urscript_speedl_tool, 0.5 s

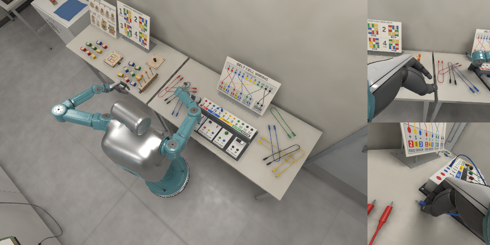R -84 1552 864, 14 95 28, 89 0 -46, 1, tips 16 33 125, 16 55 125, 6 44 67. L -607 1327 860, 67 71 -23, -33 0 -95, 9, tips 15 -29 125, 15 -64 126, 6 -44 75. Base. Camera 2387, -12 91 39, 99 13 0

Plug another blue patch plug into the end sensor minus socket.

speedl(in_tool([0.002, -0.078, -0.021, -0.05, 0.05, 0.09]), a=5) # right
rq_move(255) # right
set_thumb([-0.001, -0.014, 0.006]) # right
set_index([-0.003, 0.012, 0.007]) # right
set_middle([0.000, 0.002, -0.002]) # right
speedl(in_tool([0.000, 0.000, 0.000, 0.00, 0.00, 0.00]), a=5) # left
rq_move(230) # left
set_thumb([0.000, 0.000, 0.000]) # left
set_index([0.000, 0.000, 0.000]) # left
set_middle([0.000, 0.000, 0.000]) # left
set_base([0.000, 0.000, 0.000])
